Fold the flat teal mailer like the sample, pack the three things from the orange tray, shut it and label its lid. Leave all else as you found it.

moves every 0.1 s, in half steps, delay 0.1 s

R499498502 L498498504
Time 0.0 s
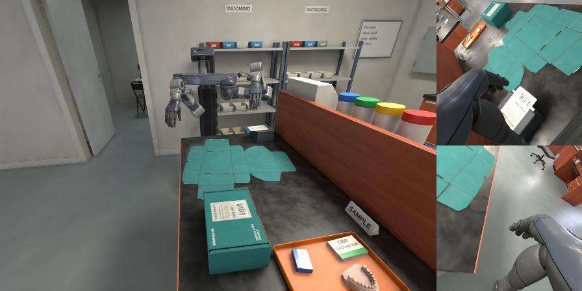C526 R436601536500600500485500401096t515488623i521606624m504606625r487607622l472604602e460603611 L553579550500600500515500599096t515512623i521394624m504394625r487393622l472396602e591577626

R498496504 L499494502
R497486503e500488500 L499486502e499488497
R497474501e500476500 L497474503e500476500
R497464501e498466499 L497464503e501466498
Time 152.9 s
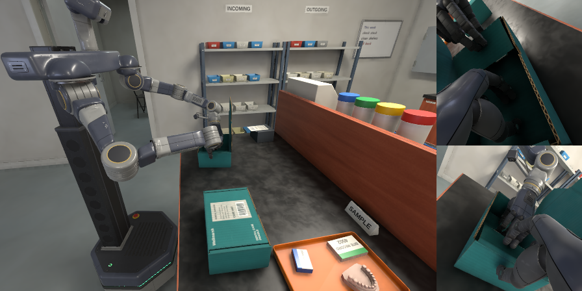C526 R492612454500596528505472596036t515522624i523571625m507574626r490540566l478539559e431573369 L493626491500600500492500600033t514476624i524429625m507428625r490460566l478461559e438561567

R500512511447500502500e559426524 Lm500499501
R501514509447500502500e559428540 Lt499500501
R499516508449500503500m499498500e555434551 Lt500500501m499499501
R500514506454500502500
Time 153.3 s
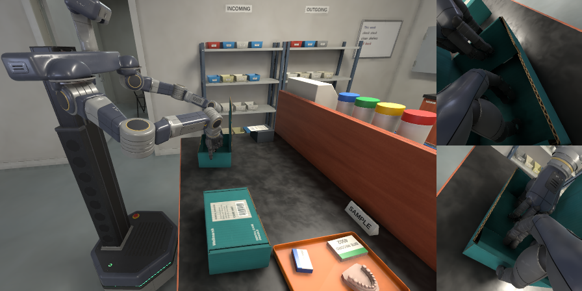C526 R492615454499599488505512599035t515522624i523571625m507573626r490540566l478539559e444556374 L493626491500600500492500600033t514476624i523428625m507428625r490460566l478461559e438561567

R500508504471500501500 Lt500501501
R502502501489500500500t500501500 Lt500502500i501500500
Rm500499500
Lt500503500
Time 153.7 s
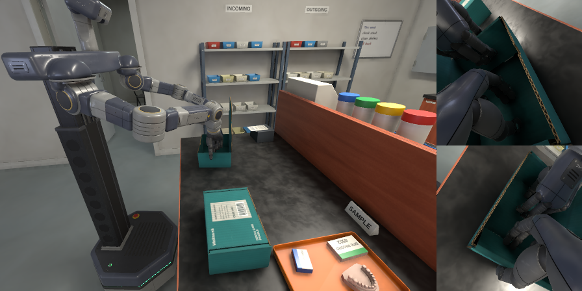C526 R492616455498595470504530595035t515521624i523571625m506572626r490540566l478539559e451549383 L493626491500600500493500600033t514476624i523428625m506428625r490460566l478461559e438560567

Rt500502500 Lm500499501
Rt500501500i500495500 Lt500502501i500500501
R499502497498500499500
R500502496494500500500i500495500 Lt500503501
R499502493493500501500t501508499i500497499m500495499r500500499
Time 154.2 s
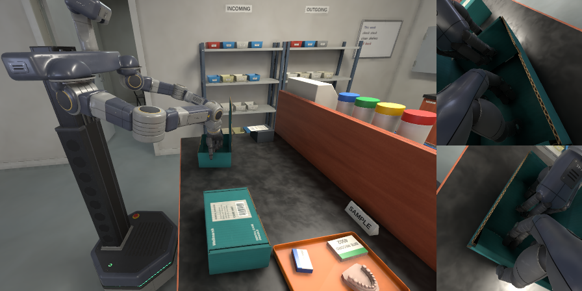C526 R492616454498595470504530595034t515522625i524569626m506572626r490540566l478539559e451549383 L493626491500600500492500600033t515477624i524429626m506429625r490460566l478461559e438561567

R499500493493500501500r500501498l501500499
R499500493494500500500t500508499i500496499m500495499 Lt501503500i500499500
R500500494494500500500i499496499m500495498r500501498l500500498 Lt501504500
R500500494493500501500i499495499 Lm500498500
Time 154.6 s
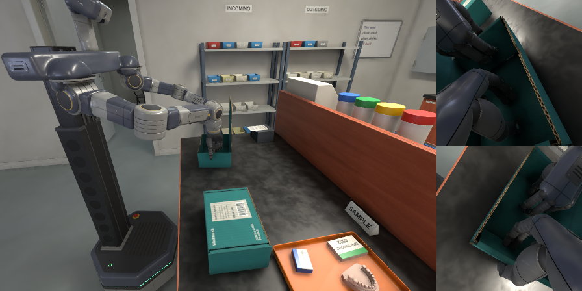C526 R492616453498594465504535594026t515528624i524567625m506570626r490541565l479539558e451547384 L493626491500600500492500600032t515477624i524429626m506429625r490460566l478461559e438561567

R499500493493500501500t500503499m500495499
R499502493494500500500r500500499
R499502491494500500500 Lt501504501
Rt500503499 Li500499500
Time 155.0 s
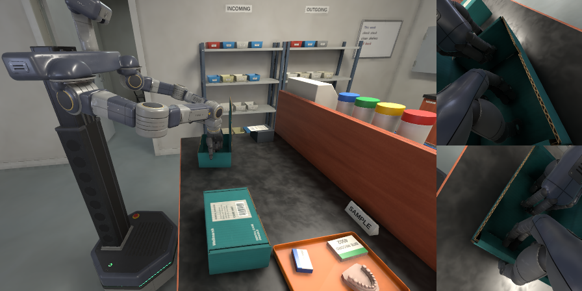C526 R492616452498592461504539592023t515530623i523566625m506569625r490541563l478539557e452546385 L493626491500600499493501600033t515477624i524429625m506429625r490460566l478461559e438561567

hold
Rm500495499
Lt501505502
Lt501506502
hold
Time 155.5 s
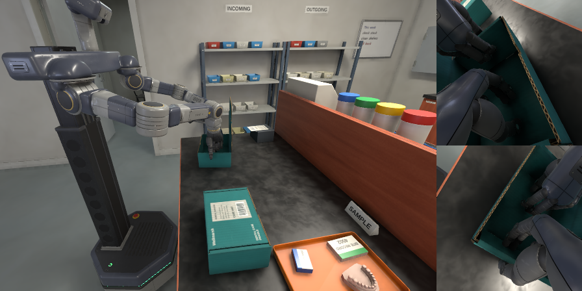C526 R492616452498592460504540592023t515531623i523567625m506569625r490541563l478539557e452546385 L493626491500600500493500600033t515476624i524428625m506428625r490460566l478461559e438561567

hold
R498502490508500501500 Lt501507501
R498498488520500499500 Lt501508501m501500501
R498496488526500500500t500502500
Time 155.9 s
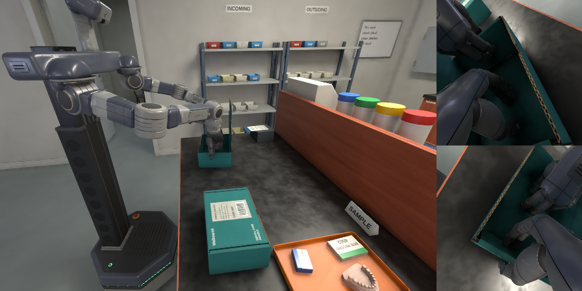C526 R492616452498594465504535594022t515531623i523567625m506569626r490541563l478539557e452547384 L493626491500600500493500600033t515476624i524428625m506428625r490460566l478461559e438560567

R498494488526500500500e473524461 Li500500501
R499496491529500499500e472526463 Lt500508501m500499501
R499500491529500499500
R499500491530500500500t500501500m500496499
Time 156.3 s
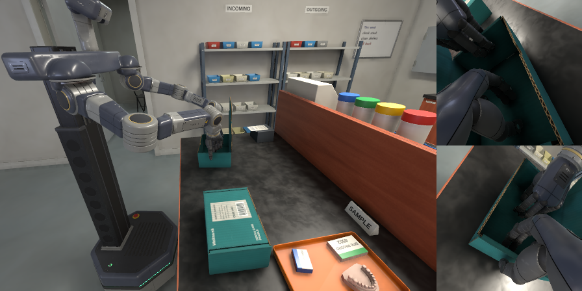C526 R492615451499599486504514599019t515533623i523566625m506567625r490541563l478539557e446552375 L493626490500600500492500600033t515477625i524429626m507429626r490460566l478461559e438560567

R501498492530500500500 Li500499500
R500500494531500498500t500501500i500495500
R500500494531500498500t500503499i500495499m500496498
R500500494529500499500t500504499i500494499m500495498r500500499l501501499 Lm500498500
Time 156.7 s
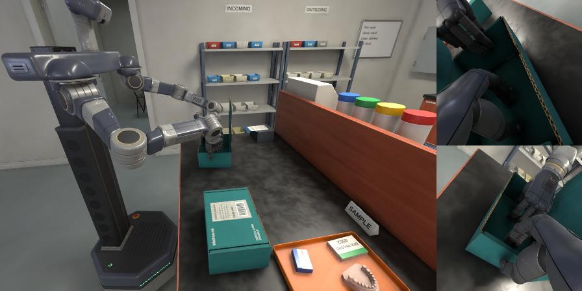C526 R492615451500600509504491600017t515534623i523565625m507566625r490541563l478539557e438562370 L493626490500600500492500600033t515477625i524429626m507429626r490460566l478461559e438561567

R500502494527498498500t500505499i499493499m499494499
R500500496518498499500t501505499m499494499e482520497 Li500498500
Rt501507498i499492498m499494498r500500499l500500499 Lm499498500
R501500498t501508497i499491497m500492497
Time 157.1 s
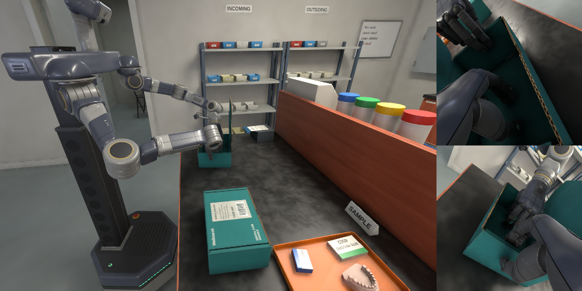C526 R492615451500597524502476597013t515536623i523564626m506564625r490541562l479540556e432570368 L493626490500600500493500600034t515477625i524429625m507428625r490460566l478461559e438560567

Rt501509497i499490497r500500499 Lt500508500
Rt501510497m500491497r500501499l500500499
Rt501511497i499490497
Rt501509498i499492498m500493498r500500499 Lt500503500i500499500
Rt500503499i499497499m500498499r500499500 Lt500496500i500502500m501502500r500500499l500500499
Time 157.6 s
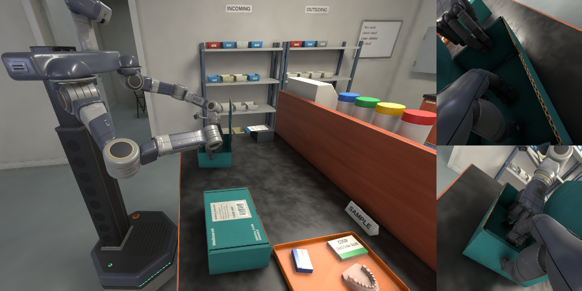C526 R492615451500597524502476597012t516536623i524563626m506564625r490542561l478540555e432570368 L493626490500600500493500600035t515478624i523429625m506428625r490460566l478461559e438561567

Rt500499500i500501500m500501500r500499501l500500501 Lt501490499i500504500m500505499r500500497l500500497
Rt500497500i500502500m500502500 Lt501486498i500506499m500506498l501500497
Rt500496500i500503500m500503500 Lt501487498r500500497
Rt500495500i500503499m500503499 Lt500495499i500505499m500502500r500500497l501499498
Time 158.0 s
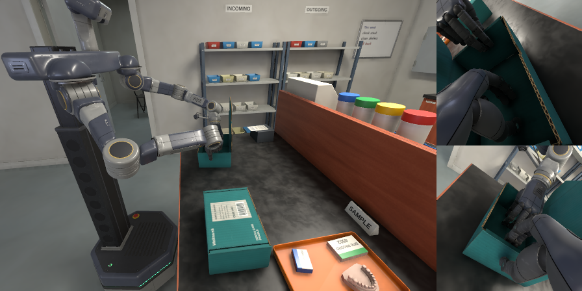C526 R492615451501597524503476597016t516535623i524566626m507566626r490541561l478540555e432570368 L493626491500600499492501600026t515472623i523429625m506432624r490460563l478460557e438561567

Rt500491501i499507499m499507499r500500502l500500502 Lt500503501i500503500m500499501l501499498
Rt500491501i499506499m499506499l501499502 Lt499506501i500501500m500498501r500500497l500500498
Rt500492501i499505499m499505499r500500502l501499503 Lt499507502i500500501m500497501r500499498l500500498
Rm500502500r500500502l500500502 Lt499508502l500500499
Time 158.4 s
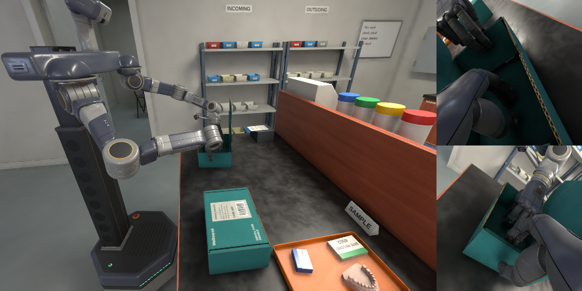C526 R492615450501597524503476597033t515526624i523574625m506574625r490541563l478540557e432570368 L493626490500600499492501600020t516466622i523431624m506433624r490460560l479460555e438561567

Rt500497500r500500502l500500502 Lt499508502i500500501r500499501l500500501
R499500508488502502500i500499500m500499500 Lm500498501r500500502l500500502
R499498513478502502500t500499500i501498500m500498500r500500501 Lt500508501i500499500r500500503l500501503
R500498515472500499500i501497501 Lr500500503
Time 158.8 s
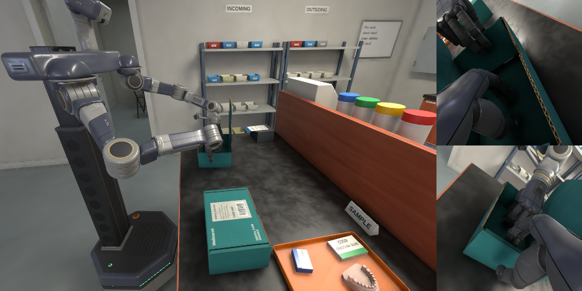C526 R492615451500598521503479598040t515522624i523576625m506577625r490541565l479539559e433568369 L493626490500600499492501600023t515469623i523430625m506431625r490459560l479460555e438561567

R500498515471500501500m500497501
R500498515473502502500i500497501 Ll501500501
R499500513474502500500 Lr500501501
R500502511472500499500m500498500e534456527 L495520507r500501501l500500501
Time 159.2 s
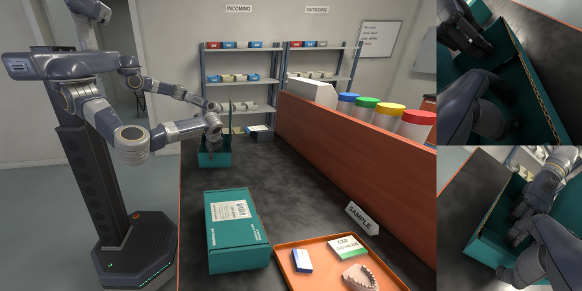C526 R492615453499600500504500600038t515521624i524573626m506574626r490541566l479539560e441560372 L493626490500600499492501600026t515471623i523430625m506430625r490459563l479461557e438561567

R498506510471500501500e536458534 L495524507l500500501
R499510508473500502500m501499500e530468536 Lr500500501
R500514506473500502500
R500526504476500501500i500501500 L496526505
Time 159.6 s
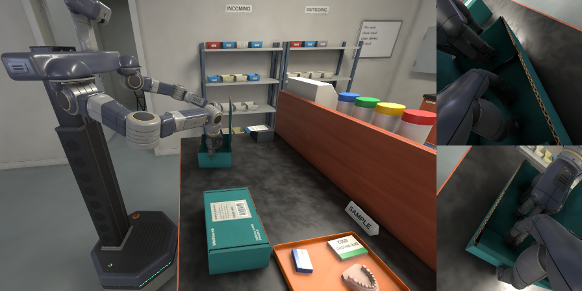C526 R492616454499598479504521598037t515521624i524572626m506573626r490541566l479539560e448551379 L493626490500600499492501600027t515472623i523430625m506430625r490460564l479461558e438561567

R501536503480500501500
R502526501
Lt500503501r500500499l500500499
R499502502m499500499
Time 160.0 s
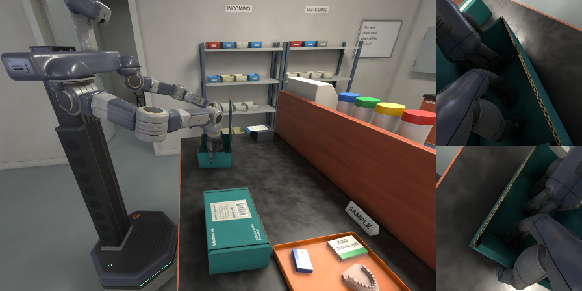C526 R492621454498594466504534594038t515520624i524573626m507573626r490541566l479539560e452550386 L493626490500600499492501600027t515472623i523430624m506430625r490460565l479461558e438561567

Lt500502501m500499500r500500498
Rt500500501i500494500m499499500 Ll500500499
R501500498i500493499m500501500 Li500500501
R500500496t500506499i499496499m500498500
